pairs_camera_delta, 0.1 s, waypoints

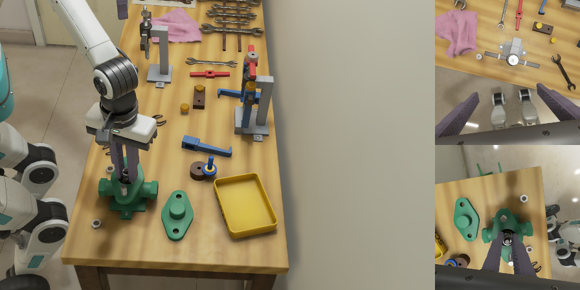R -195 60 986, -7 68 73, -95 -28 16, 19. L -260 -372 1179, -7 68 73, 37 70 -62, 128. Base. Camera 863, 7 -68 -73

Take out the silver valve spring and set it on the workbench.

R: position x=+4 y=-29 z=-27 rotation rx=-0.1 ry=-0.3 rz=-0.4 grip=-6 | base forward=+0 left=+0 turn_left=+0.0
